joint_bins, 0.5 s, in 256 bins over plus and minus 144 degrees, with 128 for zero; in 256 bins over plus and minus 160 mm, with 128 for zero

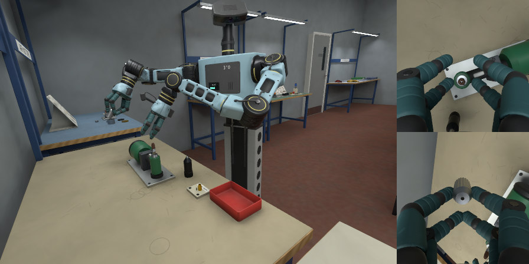R joints 89 75 -81 121 64 -78 -132, 524 -315 271, 56 -10 -82, -83 -5 -56, 17, tips 18 -17 131, 19 16 131, -19 5 127, -19 -6 127. L joints 55 7 -59 97 -145 86 -58, 514 -94 204, 46 -34 -82, -60 -80 0, 25, tips 19 21 131, 19 -21 131, -19 -21 131, -19 21 131. Torso joints 726. Base. Camera 948 521 399, -74 -62 -27, -63 78 -6

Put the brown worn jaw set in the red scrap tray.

128 128 128 128 128 128 128 5 128 128 128 128 128 128 128 128 128 128 128 128 126 129 126 127 126 125 129 25 128 122 127 128 137 126 128 137 126 128 120 126 128 128 128 128
